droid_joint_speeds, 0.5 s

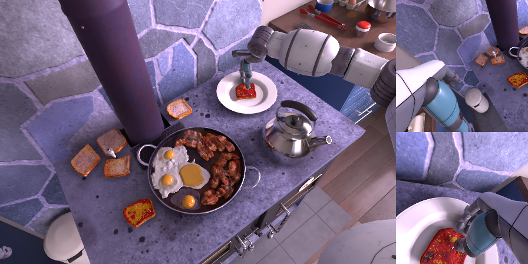R joints 123 52 -94 74 74 -74 56, 887 -438 34, -22 14 -96, 83 -49 -26, 21, tips 21 37 154, 33 79 155, 9 78 154. L joints 44 84 31 123 89 -99 30, 515 482 334, 0 0 -100, -100 0 0, 119, tips 21 14 152, 30 -130 154, 6 -130 154. Torso joints 371. Base. Camera 268 185 839, 52 -28 -80, -56 -82 -7

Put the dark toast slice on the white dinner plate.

[0.00, -0.01, 0.01, -0.04, 0.01, 0.00, -0.03, 0.83, 0.000, 0.003, 0.001, 0.000, 0.000, 0.000, 0.000, 0.000, 0.000, 0.00, 0.00, 0.00, 0.00, 0.00, 0.00, 0.00, 0.00, 0.000, 0.000, 0.000, 0.000, 0.000, 0.000, 0.000, 0.000, 0.000, 0.000, 0.000, 0.000, 0.000]
